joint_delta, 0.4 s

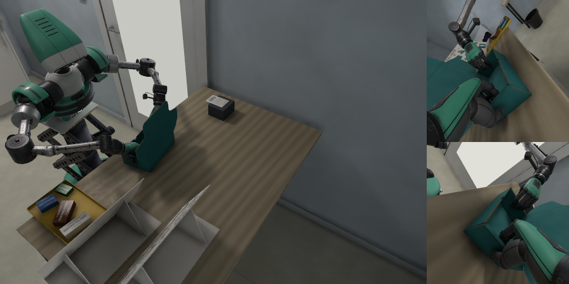R joints 98 54 -91 93 114 -54 -72, 573 -148 863, 31 3 -95, -9 100 0, 4, tips 14 31 124, 21 50 125, 4 50 123, -13 48 122, -28 49 110. L joints 75 48 -64 101 93 -55 -51, 558 74 871, 31 -11 -94, -2 99 -12, 15, tips 15 -36 122, 20 -65 124, 4 -65 124, -12 -64 122, -28 -65 109. Torso joints 179. Base. Camera 1357 -885 1931, -32 65 -69, 90 43 -1

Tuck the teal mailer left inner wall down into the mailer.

R500499500499500500500496t504535485i498480489m500494497r501494497l500501500 L487510480539383567514502t499500500i500499500m500498500r500497500l500499500
